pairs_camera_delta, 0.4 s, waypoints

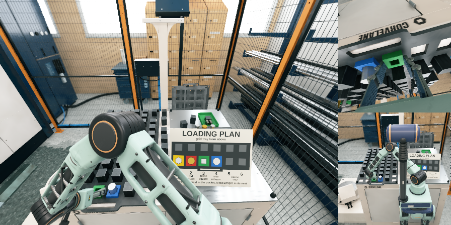R -355 384 657, -2 36 93, -100 1 -3, 54. Base. Camera 707, 0 -84 -54

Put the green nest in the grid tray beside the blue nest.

position x=+0 y=+0 z=+0 grip=+11 | base forward=+0 left=+0 turn_left=+0.0
